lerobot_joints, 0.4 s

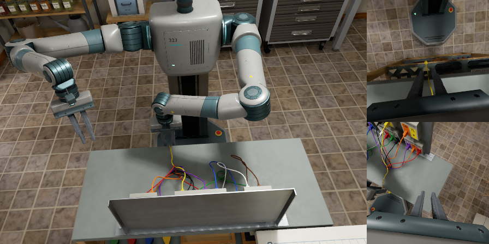R joints 109 73 -90 122 96 -87 30, 527 -384 227, 29 11 -95, 34 -94 0, 22. L joints 90 0 -104 112 85 -78 -65, 407 -110 -4, 0 1 -100, -5 100 1, 26. Torso joints 687. Base. Camera 1130 -25 1002, -64 -1 -77, 4 100 -5
{"right_j1.pos": 109.4, "right_j2.pos": 73.5, "right_j3.pos": -89.9, "right_j4.pos": 122.4, "right_j5.pos": 95.5, "right_j6.pos": -86.9, "right_j7.pos": 29.7, "right_grip.pos": 17, "left_j1.pos": 89.7, "left_j2.pos": -0.2, "left_j3.pos": -103.5, "left_j4.pos": 111.6, "left_j5.pos": 84.8, "left_j6.pos": -77.7, "left_j7.pos": -64.9, "left_grip.pos": 20, "t1.pos": 687.1, "forward.pos": 0.0, "left.pos": 0.0, "turn_left.pos": 0.0}

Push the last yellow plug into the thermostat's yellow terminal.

{"right_j1.pos": 109.4, "right_j2.pos": 73.5, "right_j3.pos": -89.9, "right_j4.pos": 122.4, "right_j5.pos": 95.5, "right_j6.pos": -86.9, "right_j7.pos": 29.7, "right_grip.pos": 17, "left_j1.pos": 88.9, "left_j2.pos": -0.3, "left_j3.pos": -104.3, "left_j4.pos": 111.5, "left_j5.pos": 83.5, "left_j6.pos": -77.3, "left_j7.pos": -64.2, "left_grip.pos": 20, "t1.pos": 687.1, "forward.pos": -0.2, "left.pos": 0.0, "turn_left.pos": 0.0}
